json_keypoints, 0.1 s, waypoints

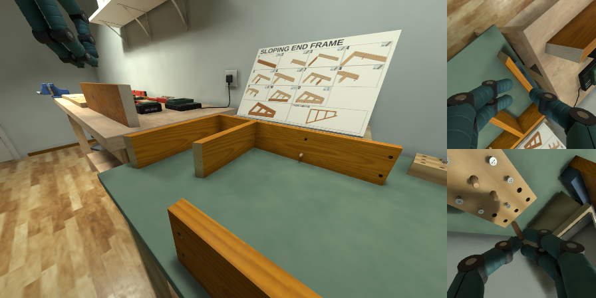R 533 -574 116, 54 40 -74, -8 90 44, 0, tips 0 -8 145, 12 9 147, -12 6 146. L 520 251 278, 48 0 -88, 86 19 47, 20, tips 0 19 145, 12 -19 146, -12 -19 146. Base. Head 0 25. Camera 198 0 234, 91 0 -42, 0 -100 0
{"right": {"points": [467.9, -622.7, 204.4, 533.3, -583.1, 111.5, 531.8, -565.2, 120.2], "thumb": [0.0, -8.1, 145.5], "index": [11.5, 9.3, 147.0], "middle": [-11.5, 6.0, 146.0]}, "left": {"points": [462.5, 250.7, 383.7, 537.3, 254.9, 287.8, 502.5, 247.3, 268.8], "thumb": [0.0, 18.6, 145.3], "index": [11.5, -18.9, 146.5], "middle": [-11.5, -18.8, 146.5]}, "base": [0.0, 0.0, 0.000], "head": [0.000, 0.435]}

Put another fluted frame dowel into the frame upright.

{"right": {"points": [456.7, -594.0, 231.5, 518.8, -555.4, 135.8, 515.6, -537.1, 143.2], "thumb": [0.0, -5.9, 144.6], "index": [11.5, 3.9, 145.1], "middle": [-11.5, 5.9, 146.0]}, "left": {"points": [477.2, 220.3, 364.5, 543.3, 224.1, 262.5, 509.0, 211.6, 247.4], "thumb": [0.0, 16.7, 145.3], "index": [11.5, -16.9, 146.5], "middle": [-11.5, -16.8, 146.5]}, "base": [0.3, 0.5, 0.000], "head": [-0.001, 0.429]}
